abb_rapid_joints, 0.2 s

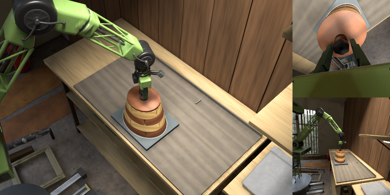R joints 6 36 102 0 43 6, 840 -88 233, 0 0 -100, -21 -98 0, 51. Torso joints 706. Base. Camera 430 -975 1372, 28 58 -77, 89 -45 -2
MoveAbsJ [6.5,35.5,101.6,0.3,43.0,5.6], vmax, fine, tool0;
g_MoveTo 51.3;
Set_torso [706.3];
Set_base [0.0,0.0,0.0];

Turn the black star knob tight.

MoveAbsJ [6.4,35.6,101.6,0.2,43.1,-14.7], vmax, fine, tool0;
